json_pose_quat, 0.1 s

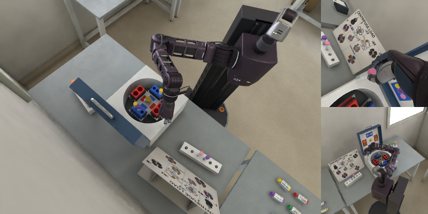R 421 -365 1063, -1 1 -100, 100 2 -1, 14, tips 12 25 104, 21 52 105, 5 52 105, -9 36 47, -18 36 43. Base. Camera 747 -423 1932, -39 2 -92, -18 98 10
{"arm": {"position": [0.421, -0.365, 1.063], "rotation": [0.004, -0.699, -0.715, 0.001], "gripper": 0.014, "thumb": [0.012, 0.025, 0.104], "index": [0.021, 0.052, 0.105], "middle": [0.005, 0.052, 0.105], "ring": [-0.009, 0.036, 0.047], "little": [-0.018, 0.036, 0.043]}, "base": [0.000, 0.000, 0.000]}

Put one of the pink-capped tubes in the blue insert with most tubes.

{"arm": {"position": [0.397, -0.420, 1.063], "rotation": [0.004, -0.700, -0.714, 0.003], "gripper": 0.000, "thumb": [0.013, 0.037, 0.101], "index": [0.020, 0.046, 0.103], "middle": [0.005, 0.045, 0.103], "ring": [-0.009, 0.036, 0.046]}}
